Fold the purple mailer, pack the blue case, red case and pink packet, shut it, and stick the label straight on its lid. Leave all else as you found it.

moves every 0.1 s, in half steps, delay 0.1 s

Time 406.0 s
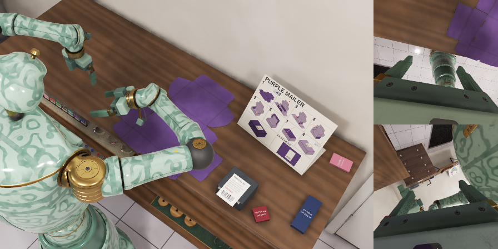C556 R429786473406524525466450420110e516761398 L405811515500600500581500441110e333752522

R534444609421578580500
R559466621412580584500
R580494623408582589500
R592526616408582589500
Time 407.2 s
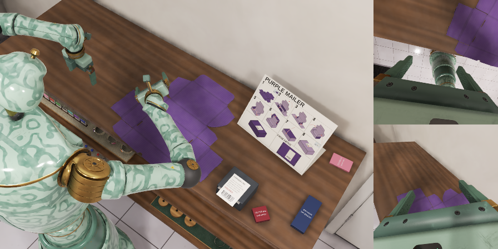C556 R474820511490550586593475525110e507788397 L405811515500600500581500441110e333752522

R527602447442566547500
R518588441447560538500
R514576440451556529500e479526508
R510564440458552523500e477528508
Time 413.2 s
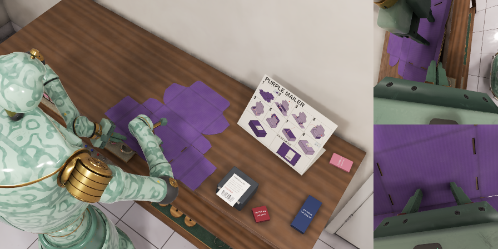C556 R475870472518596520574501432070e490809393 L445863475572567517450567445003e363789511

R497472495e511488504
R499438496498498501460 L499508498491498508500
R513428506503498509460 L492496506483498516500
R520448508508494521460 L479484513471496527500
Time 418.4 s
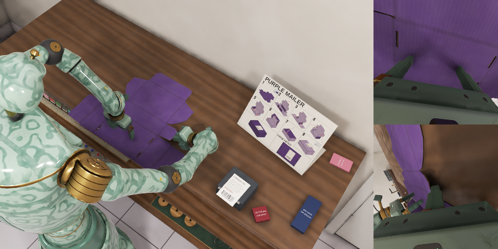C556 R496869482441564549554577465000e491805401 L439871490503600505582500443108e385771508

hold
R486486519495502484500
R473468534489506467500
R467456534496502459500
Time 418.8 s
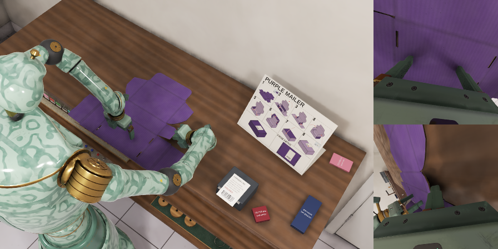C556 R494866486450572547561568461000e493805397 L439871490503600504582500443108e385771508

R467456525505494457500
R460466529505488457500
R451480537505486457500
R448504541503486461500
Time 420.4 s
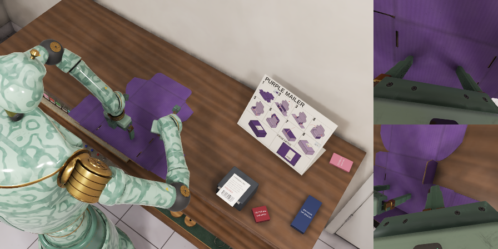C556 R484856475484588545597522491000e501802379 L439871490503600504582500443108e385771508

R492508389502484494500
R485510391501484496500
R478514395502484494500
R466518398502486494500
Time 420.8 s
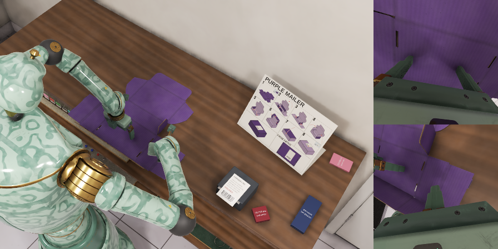C556 R480858452484588545598517502000e504796358 L439871490503600504582500443108e385771508

R454520404504486495500
R440524421504486495500
R429528445502486494500
R424532496502486494500
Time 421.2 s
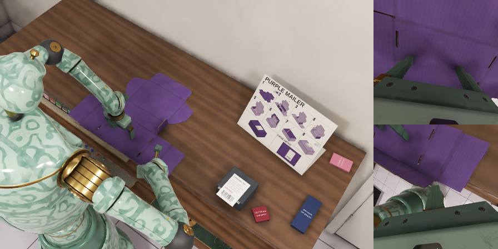C556 R468863435483587546598513512000e501794346 L439871490503600504582500443108e385771508

R431528542502484494500
R479504561499484496500
R531478562497482497500
R541468565500478494500
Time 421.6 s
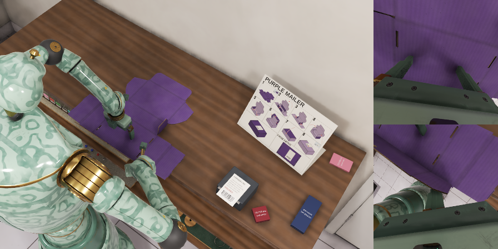C556 R463864445481588544597509524000e499801356 L439871490503600504582500443108e385771508

R518468572503476490500
R488476574505476489500
R465484567506476487500
R445496550506476487500
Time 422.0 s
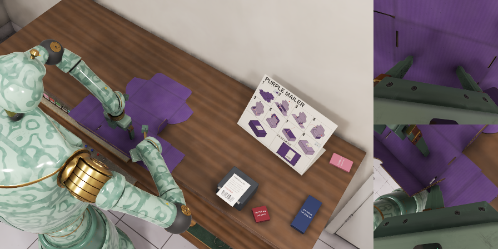C556 R462859459480588543591501541000e500803370 L439871490503600504582500443108e385771508

R434504532505478489500
R436512512505482491500
R447516496504484493500
R467512492503490497500
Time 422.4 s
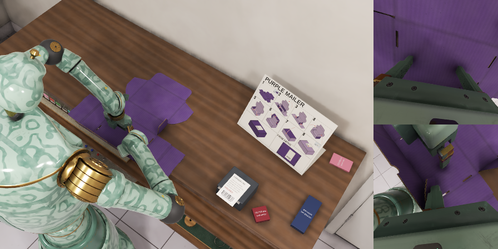C556 R449861463481588543584492553000e494809376 L439871490503600504582500443108e385771508

R493504496
R539490503500496500500
R577482501501494498500
R589488475501496498500
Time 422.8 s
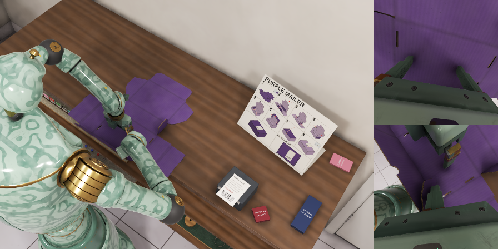C556 R455860462480588543582491556000e498805375 L439871490503600504582500443108e385771508

R582500456499496498540
R588500491487490488540
R597496544476480476540
R596494582470474470540
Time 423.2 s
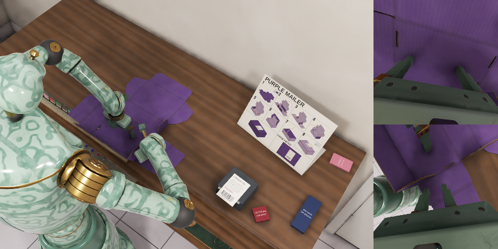C556 R474859461485593534576488564040e505798375 L439871490503600505582500443108e385771508

R584498595468474467540
R565504608468474467536
R546508608470476468500
R526504573481486480500
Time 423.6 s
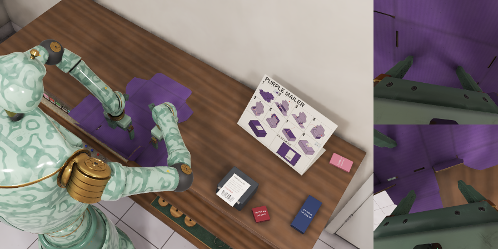C556 R488860482502599511560490579105e499794406 L439871490503600504582500443108e385771508

R508500528
hold
R500502500501500498500
R501502502
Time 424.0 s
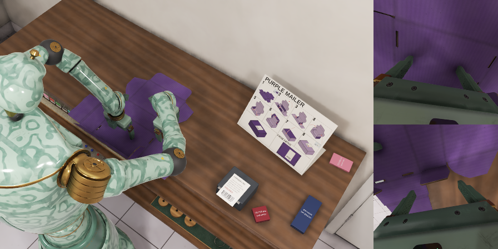C556 R489860485506599508558490581105e496793411 L439871490503600504582500443108e385771508

hold
hold
hold
R470506516507498517504
R444510527513498531500 L498520499e495522496
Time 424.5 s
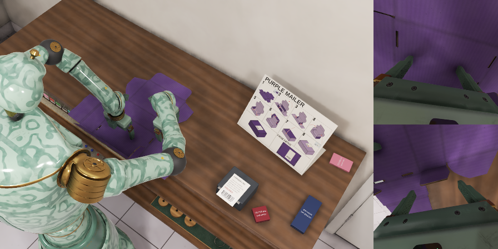C556 R489860486505599509558490581105e496793411 L439871490503600504582500443108e385771508

R450504512509498526500
R473496492
R486486483499500504500
R487480481
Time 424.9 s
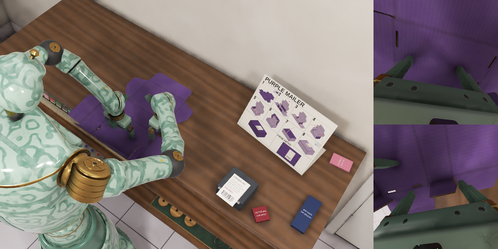C556 R480860487491599514558494581110e496795409 L439871490503600504582500443108e384772508

R484476478
R479474473
R476476468497500503500
R476478463494500505500
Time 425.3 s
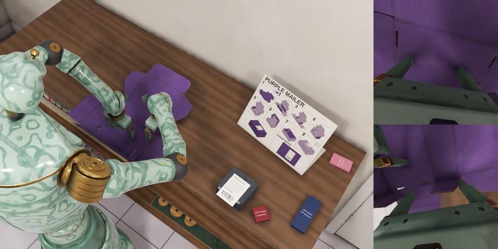C556 R477855482490599514559494581110e500794405 L439871490503600504582500443108e384772509

R474480463489498509500
R472482462481498513500
R474488463479498514500
R476494463479498514500
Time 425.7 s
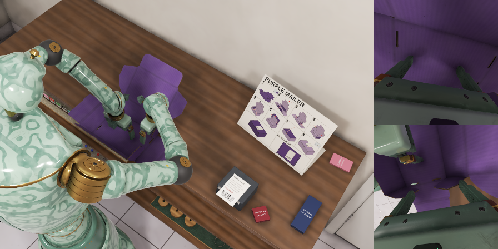C556 R471850475484599506558504581110e502791403 L439871490503600504582500443108e384772508

R478500464481498513500
R478506464484498510500
R475514465
R476520468498500499500
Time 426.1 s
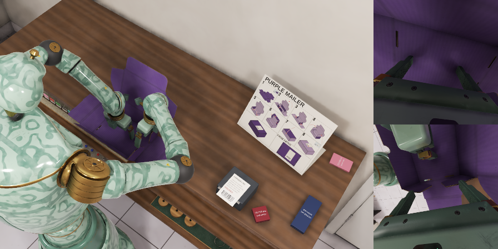C556 R467850468477597496556516581110e503791402 L439871490503600504582500443108e384772508

R487522481506500495500
R499518498511500493494
R508514509507502496500
R510514514503502497486
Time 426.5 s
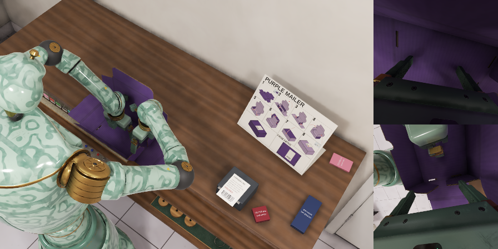C556 R464852465482598502557509582104e503793398 L439871490503600505582500443108e384772508

R512518516503500497500
R512518516506500495491
R512522514508502494500
R511522512509502492493
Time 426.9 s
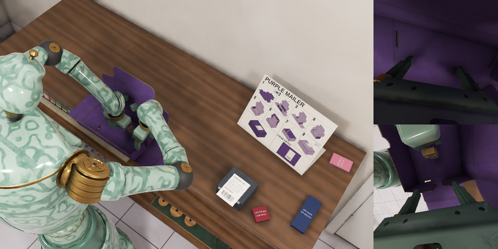C556 R466853468484599507558503582080e503794398 L439871490503600505582500443108e384772508

R508526509
R507526504501500498487
hold
hold
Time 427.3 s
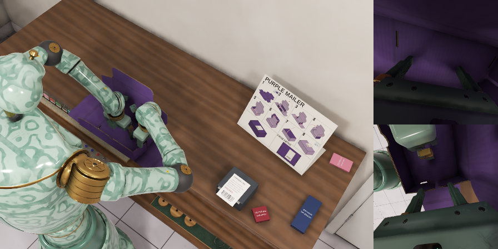C556 R467854469487599512558498581058e502795397 L439871490503600505582500443108e384772508

hold
L485502514495502494460
L472484529491502489460
L472468537486502483460
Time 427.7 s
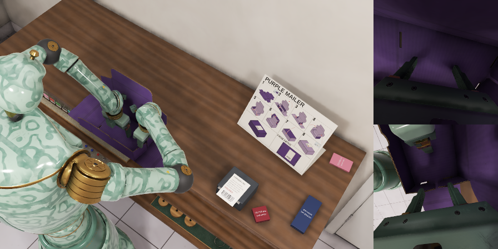C556 R467854469487598512558498581058e502795397 L436869493507600502581496442068e379771512

L464460541487500481460
L445466556482500471460
L421476572476502463467
L412484584474502461500
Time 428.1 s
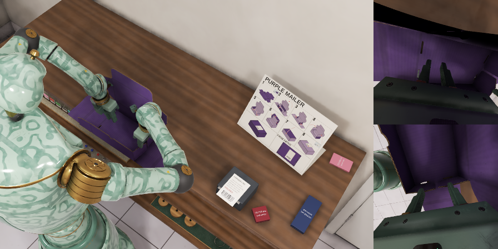C556 R467854469487598512558498581058e502795397 L425862504526596489578472443000e352768521

L419488588475500459500
L432492598475500459500e369550470
L446496609475500459500
L485502602475500459500
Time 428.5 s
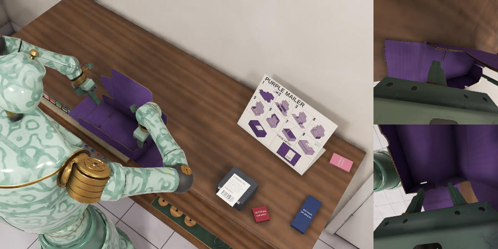C556 R467854469487599512558498581058e502795397 L410860524552581472565442451000e326776517

L533502590479500460500e547582477
L566510550482500469500e577582475
L580524491490500484500e567568472
L562528448498498493500e520544477
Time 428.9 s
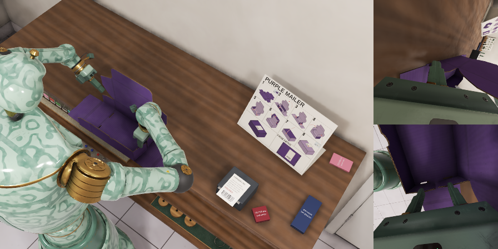C556 R467854469487599511558498581058e502795397 L420862534567564463550424459000e337791511

L510516438506496495500
L471506439515494500500
L472502433524492510500
L492502431530490518500
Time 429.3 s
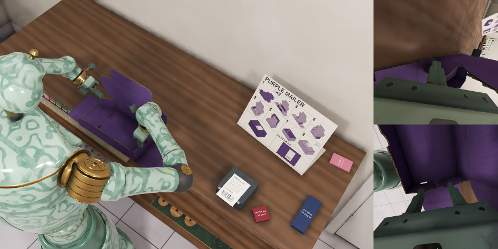C556 R467854469487599511558498582058e502795397 L418864521567569473553429453000e325790510

L511500443528492519500
L522498455524494516500
L524500463524494516500
L533500468526494518500e529528494
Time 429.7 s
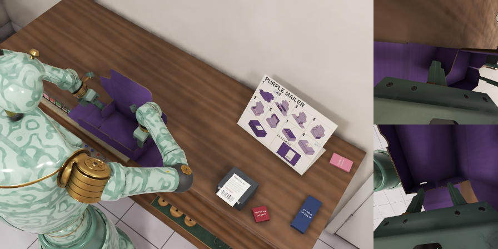C556 R467854469487599511558498582057e502795397 L421864510559580491564447444000e326783514

L549500475530490524500
L564500488534488527500
L568498504531490522500
L557498513523494513500
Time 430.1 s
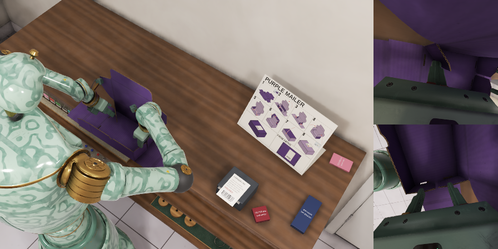C556 R467854469487599511558498582058e502795397 L433863507545588513574471440000e341791512

L532500512
L496502505496500501500
L453504498478504497500
L424504502464508495500
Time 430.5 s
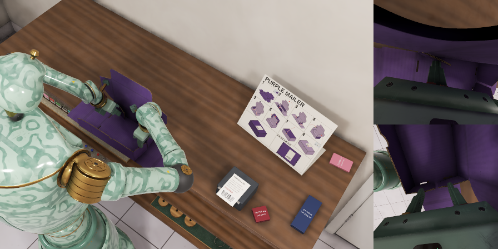C556 R467854469487598512558498582058e502795397 L432864507544589512575471440000e341791512

L419502525460510500500
L423498539465508504500
L416494520479504506500
L405492496492502506500
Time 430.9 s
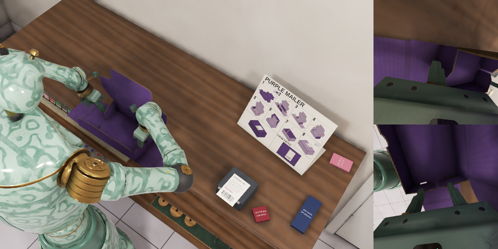C556 R467854469487599511558498582058e502795397 L415863512542590489572459444000e327782514

L400492484498502508500
L402492478498500508500e426464484
L411496464498500508500e431466481
L424500447498500506500
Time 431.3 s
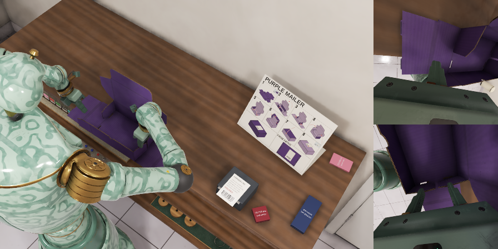C556 R467854469487599511558498581058e502795397 L394861507538592488574462445000e311775511

L447506427498502506500
L487508421498502508500
L536512430498502508500
L566512462498500506500
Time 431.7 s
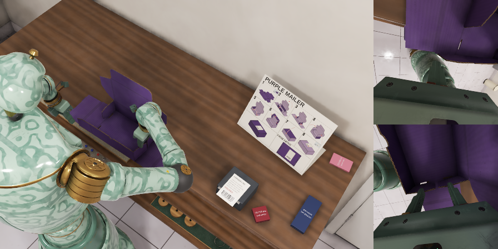C556 R467854469487599511558498581058e502795397 L391863491534593487575465444000e309778509

L559506518498500506500
L550500555496500505500
L556500557498502506500
L570500536501500509500
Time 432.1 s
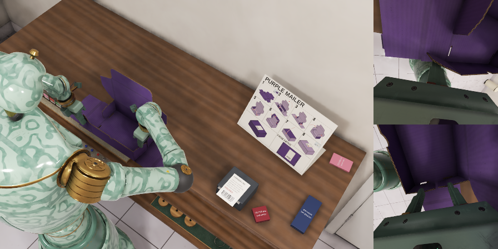C556 R467854469487599511558498581058e502795397 L402864498530594485576467444000e321781513

L579500509506500514500e596510521
L574500483507500519500
L562500462506500521500
L547498448505500518500
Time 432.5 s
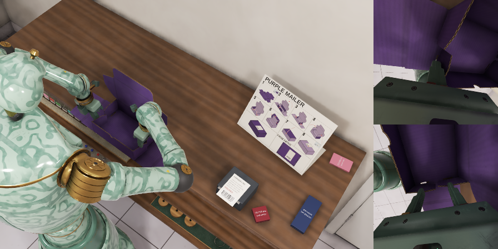C556 R467854469487599511558498581058e502795397 L417864496518598489580479443000e341783516

L528498444505500512500
L509500450504500507500
L502502471
L498502501499500498500
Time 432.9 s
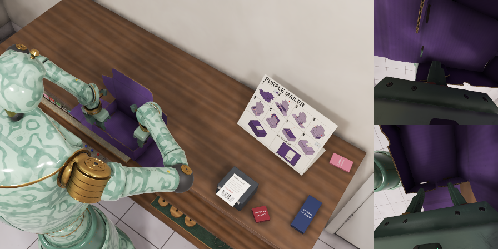C556 R467854469487599511558498582058e502795397 L420863486512599492581486443000e350785515

L489502543491500489500
L473500569483500480500
L450500568479500473500
L429498556482500469500
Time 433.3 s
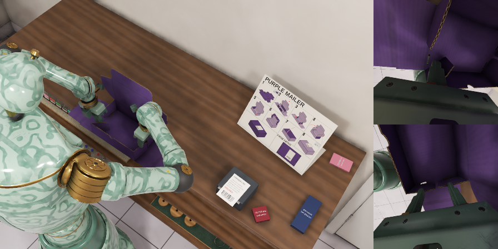C556 R467854469487599511558498581058e502795397 L415864497524595482578470445000e336783515

R502518499 L413494546492500472500
L405490544497498476500
L403488544499498477500
L417490537500498481500
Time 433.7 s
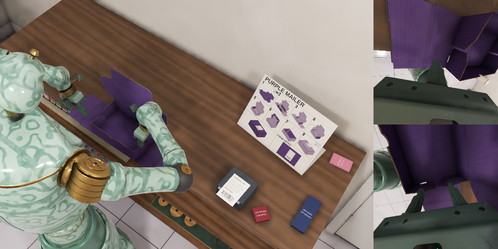C556 R467854469487599511558498581058e502795397 L395862506542588478571454447000e310777510

L454494521501498490500
hold
hold
L502502501
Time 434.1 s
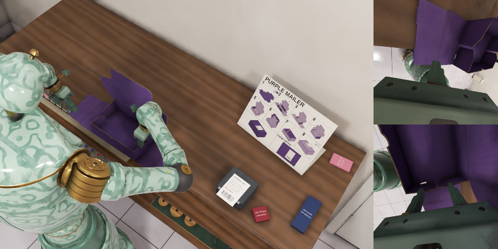C556 R467854469487599511558498581058e502795397 L390861509546586479569451448000e304775508

hold
L488506505499500498500
L460520515498500493500
L434532524499498489500
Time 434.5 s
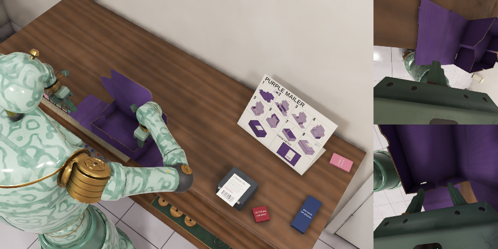C556 R467854469487598511558498581058e502795397 L386863510548585478568449448000e302775507

L425536527500498485500
L437542522500498487500
L476554511
L515556498
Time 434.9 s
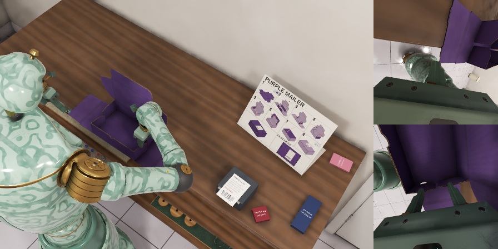C556 R467854469487599511558498581058e502795397 L374872515555581479565443449000e298777503

L542536494
L548502494498502499500e529510515
L538464491493502496500
L529438488487504496500
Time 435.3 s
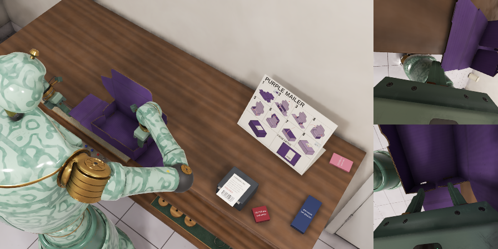C556 R467854469487599511558498581058e502795397 L381873513555580477564441450000e303780505

L531422480484506497500
L539416476484506499500
L544412472484506504500
L552412468486506506500
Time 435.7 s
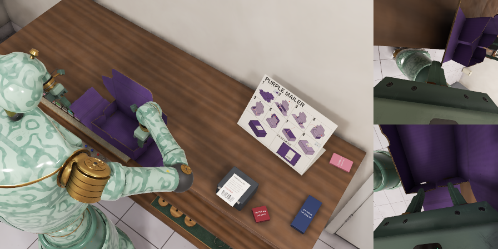C556 R467854469487599511558498581058e502795397 L388856509554577466562436455000e302773506

L562422460
L573438451
L579454447
L581470447500500500500
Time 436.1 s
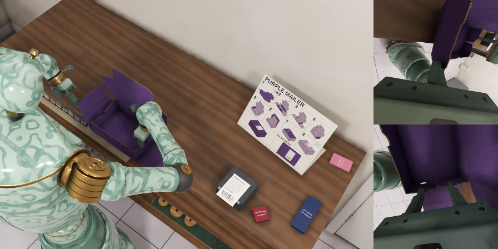C556 R467854469487599511558498581058e502795397 L401843499552577463563436456000e307772510

L582486445503500503500e565512528
L568496454503500505500
L537498474
hold
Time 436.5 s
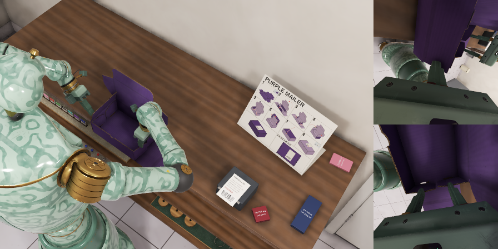C556 R467854469487599511558498581058e502794397 L414841490550579464565439455000e318774515

hold
hold
L504502499502502501540
R500514500 L511514499508504509500
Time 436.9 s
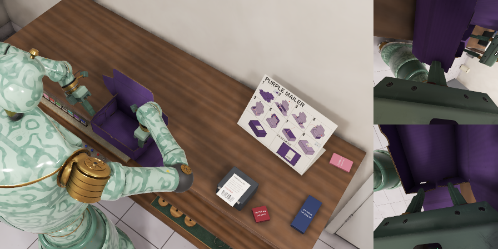C556 R467854469487599511558498582058e502794397 L414841490550579465564439454000e319774515

R500510500 L517528499513504519540
L511540505516502524540
R500510500 L500548508516502524532
L499544504515500519500
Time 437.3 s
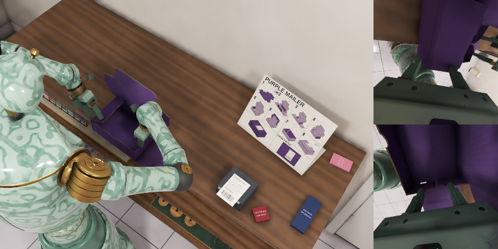C556 R467854469487599511558499581058e502794397 L416849491537589472571454447071e328776517

L503540497513500519491
L504536495516500522500
L503534497519500527492
L502534499520500529500
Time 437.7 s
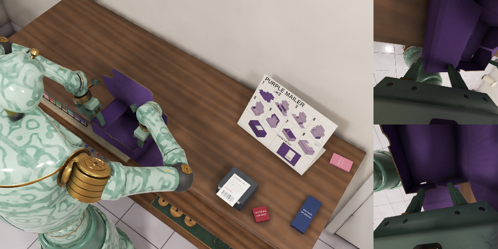C556 R467854469487599511558499581059e502794397 L416856490523596483577471443054e338778518

R502510499498500499500 L500536500522500532492
L498538501522502530500
L496542501519502527491
L494540505514500517500
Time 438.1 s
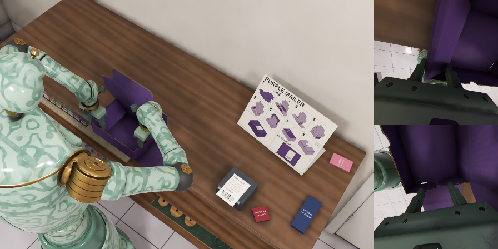C556 R467854469487599510558499581058e502794397 L416863491503600498580496440038e352780517

R500510500 L494538505
L493526504
L492514506500500500488
L492506506
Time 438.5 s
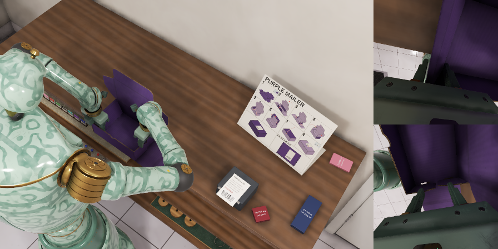C556 R467854469487599510558499581058e502794397 L415869491501600500580499440029e354783515

L491504508499500502490
L491504508501500502490
L491504508501500502490
L494504506503500503490
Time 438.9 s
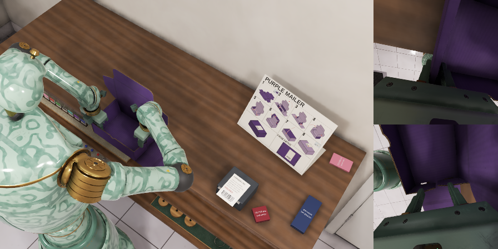C556 R467854469487599510558499581058e502794397 L414868492502600499580498440020e352783516

L494504505503500505490
L497504503501500502491
L499504502501500502493
L502504501501500502495
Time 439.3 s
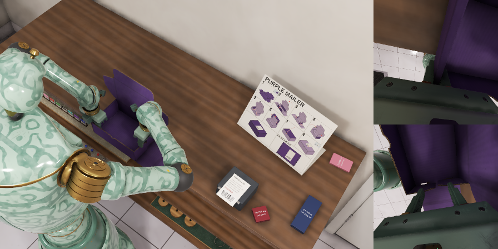C556 R467854469487599510558499581058e502794397 L413869493500600500580500440009e352782516

L502504499500500500495
hold
hold
L500510500500500500507
L500518500
